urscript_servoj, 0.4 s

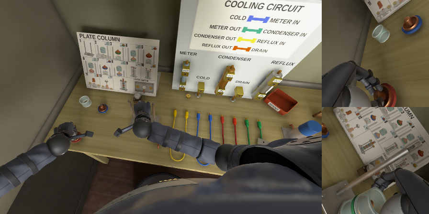R joints 12 10 -55 98 -30 -76 53, 471 -23 92, 21 -18 -96, 98 6 21, 58, tips 16 9 125, 24 82 126, 6 83 125, -10 43 56, -22 41 51. L joints 23 56 -66 102 0 -58 75, 468 332 50, 4 21 -98, -99 -13 -7, 9, tips 15 -35 124, 24 -59 125, 6 -59 124, -10 -42 56, -22 -42 51. Torso joints 858. Base. Head -15 60. Camera 115 -17 753, 49 -13 -86, -27 -96 0
servoj([0.2179, 0.1702, -0.9675, 1.7175, -0.5188, -1.3247, 0.9312]) # right
rq_move(101) # right
set_thumb([0.016, 0.009, 0.125]) # right
set_index([0.024, 0.082, 0.126]) # right
set_middle([0.006, 0.083, 0.125]) # right
set_ring([-0.010, 0.043, 0.056]) # right
set_little([-0.022, 0.041, 0.051]) # right
servoj([0.4038, 0.9706, -1.1467, 1.7779, -0.0067, -1.0172, 1.3066]) # left
rq_move(230) # left
set_thumb([0.015, -0.035, 0.124]) # left
set_index([0.024, -0.059, 0.125]) # left
set_middle([0.006, -0.059, 0.124]) # left
set_ring([-0.010, -0.042, 0.056]) # left
set_little([-0.022, -0.042, 0.051]) # left
set_torso([0.858])
set_base([0.000, 0.000, 0.0000])
set_head([-0.2683, 1.0401])

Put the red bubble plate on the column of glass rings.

servoj([0.2525, 0.1699, -0.9544, 1.8467, -0.4728, -1.4487, 0.8485]) # right
rq_move(69) # right
set_thumb([0.016, 0.004, 0.125]) # right
set_index([0.024, 0.089, 0.126]) # right
set_middle([0.006, 0.089, 0.125]) # right
set_ring([-0.010, 0.040, 0.063]) # right
set_little([-0.021, 0.039, 0.057]) # right
servoj([0.4046, 0.9726, -1.1461, 1.7840, -0.0050, -1.0215, 1.3056]) # left
rq_move(255) # left
set_thumb([0.016, -0.048, 0.119]) # left
set_index([0.022, -0.052, 0.122]) # left
set_middle([0.006, -0.053, 0.122]) # left
set_ring([-0.010, -0.043, 0.056]) # left
set_head([-0.2699, 1.0380])
